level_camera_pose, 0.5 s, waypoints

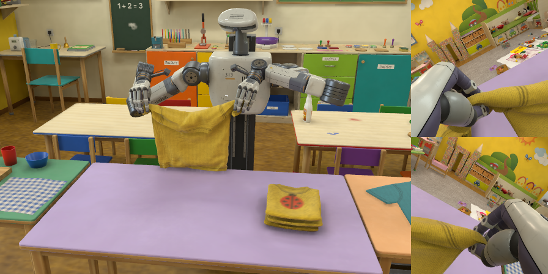R -246 484 1541, 10 87 -48, -12 -47 -88, 0, tips 17 38 124, 23 53 126, 2 48 125, -12 47 122, -28 49 109. L 120 467 1495, -35 86 -38, 19 46 87, 0, tips 14 -39 125, 20 -51 126, 5 -50 126, -12 -46 122, -28 -49 110. Camera 752, 0 37 93, 100 1 0
R439621635510587452488453412000t500500500i500500500m500500500r500500500l500500500 L530617624465586462519546587000t500500500i500500500m500500500r500500500l500500500

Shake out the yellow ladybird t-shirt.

R437625626510584447489448415000t502530486i496482492m503492496l500501501 L529625613464583457519551584000t505468485i499519491m500511494l500499500
